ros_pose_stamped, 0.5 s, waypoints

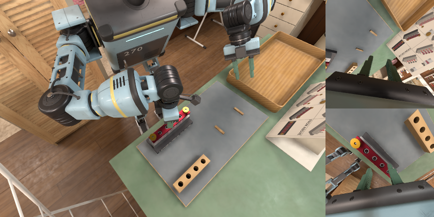R 500 -70 148, 0 0 -100, 95 -31 0, 44. L 504 254 218, 58 1 -81, 60 67 44, 38. Base. Camera 761 -201 702, -48 20 -85, 46 89 -5
right_pose: {position: {x: 0.5000, y: -0.0696, z: 0.1477}, orientation: {x: 0.810, y: 0.587, z: -0.001, w: 0.003}}
right_gripper: {position: 0.0442}
left_pose: {position: {x: 0.5040, y: 0.2541, z: 0.2176}, orientation: {x: 0.385, y: 0.870, z: 0.131, w: 0.277}}
left_gripper: {position: 0.0382}
base: {forward: 0.0000, left: 0.0000, turn_left: 0.000}

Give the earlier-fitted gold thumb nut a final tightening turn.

right_pose: {position: {x: 0.4768, y: 0.0207, z: 0.1449}, orientation: {x: 0.627, y: 0.779, z: 0.000, w: 0.002}}
left_pose: {position: {x: 0.5040, y: 0.2541, z: 0.2178}, orientation: {x: 0.385, y: 0.870, z: 0.131, w: 0.278}}
